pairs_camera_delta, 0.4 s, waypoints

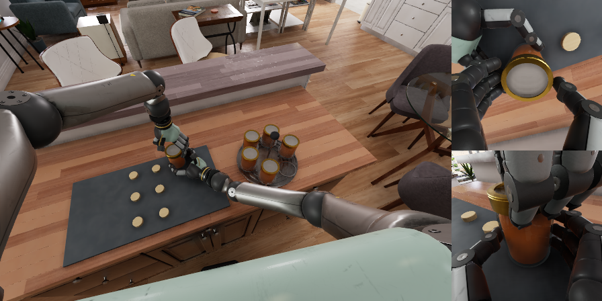R -212 38 825, -83 -36 43, 55 -67 50, 63, tips 0 -40 145, 23 41 146, 0 40 146, -23 40 146. L -218 -4 777, 0 60 80, -99 -9 6, 72, tips 0 46 145, 23 -43 146, 0 -44 147, -23 -43 146. Base. Camera 738, 0 -59 -80

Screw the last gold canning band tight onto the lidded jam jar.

R: position x=+1 y=+0 z=+0 rotation rx=-0.1 ry=+0.0 rz=+0.0 grip=-15 thumb thumb_x=+0 thumb_y=+30 thumb_z=-8 index index_x=+0 index_y=-19 index_z=-3 middle middle_x=+0 middle_y=-19 middle_z=-3 ring ring_x=+0 ring_y=-19 ring_z=-3 | L: position x=+0 y=+0 z=+0 rotation rx=+0.0 ry=-1.2 rz=-1.6 grip=-6 thumb thumb_x=+0 thumb_y=-5 thumb_z=+0 index index_x=+0 index_y=+5 index_z=+0 middle middle_x=+0 middle_y=+4 middle_z=+0 ring ring_x=+0 ring_y=+5 ring_z=+0 | base forward=+0 left=+1 turn_left=+0.0
